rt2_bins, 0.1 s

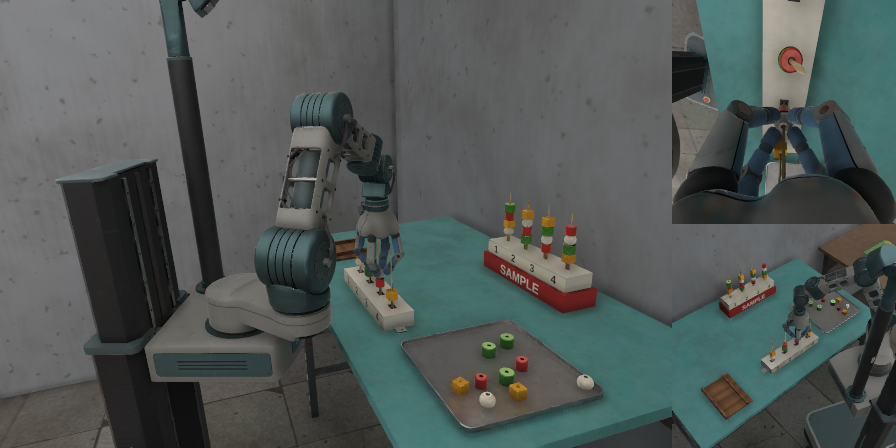R 344 271 112, 0 0 -100, 94 -33 0, 20, tips 0 -20 157, 19 0 156, 0 19 157, -20 0 157. Base. Camera 354 -828 574, -10 95 -29, 99 9 -6

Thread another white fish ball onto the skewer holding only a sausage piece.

0 128 128 128 128 128 128 214 128 126 128 130 128 128 128 130 128 126 128 128 128 128 128
